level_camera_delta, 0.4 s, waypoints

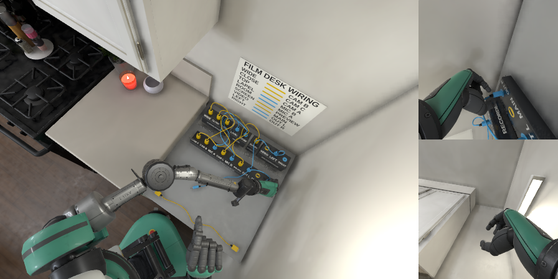R 20 515 -12, 5 -27 96, 2 -96 -27, 16, tips 15 25 124, 15 69 125, 7 43 74, -10 40 67, -21 39 60. L 358 959 168, 42 67 62, -83 0 56, 9, tips 15 -29 124, 15 -64 125, 7 -44 70, -10 -41 62, -22 -40 57. Base. Camera 1028, 8 93 36, 100 -8 0

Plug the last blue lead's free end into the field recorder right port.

R500500500500500500499t500500500i500500500m500500500r500500500l500500500 L497496495500500500501t500500500i499499500m500500503r500500503l501500502 B500500500
